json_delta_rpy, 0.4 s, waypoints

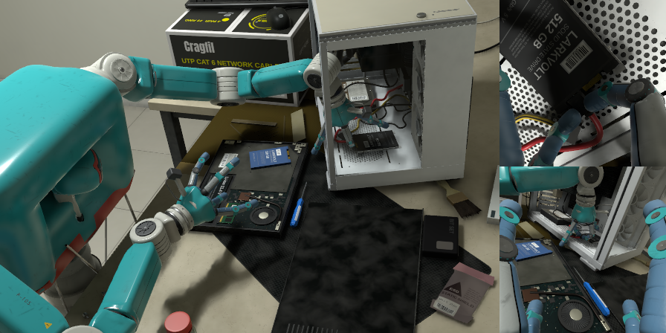R 386 150 147, 38 92 5, 82 -31 -48, 126, tips 0 -73 123, 72 0 123, 0 72 123, -72 0 123. L 559 482 39, 24 12 -96, 41 -91 -1, 9, tips 0 11 111, 92 0 112, 0 -12 111, -93 0 111. Camera 906 -751 936, -37 72 -59, 92 36 -14

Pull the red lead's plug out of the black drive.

{"right": {"position": {"x": -0.1, "y": -0.2, "z": 0.1}, "rotation": {"roll": 0.0, "pitch": 0.1, "yaw": 0.7}, "index": {"index_x": -0.1, "index_y": 0.0, "index_z": 0.0}, "ring": {"ring_x": 0.1, "ring_y": 0.0, "ring_z": 0.0}}, "left": {"position": {"x": 0.0, "y": -0.1, "z": 22.6}, "rotation": {"roll": 0.5, "pitch": -1.8, "yaw": 0.0}, "grip": 0.00, "thumb": {"thumb_x": 0.0, "thumb_y": -5.0, "thumb_z": -3.0}, "index": {"index_x": -2.2, "index_y": 0.0, "index_z": 2.2}, "middle": {"middle_x": 0.0, "middle_y": 8.0, "middle_z": -4.9}, "ring": {"ring_x": 4.1, "ring_y": 0.0, "ring_z": 3.1}}}
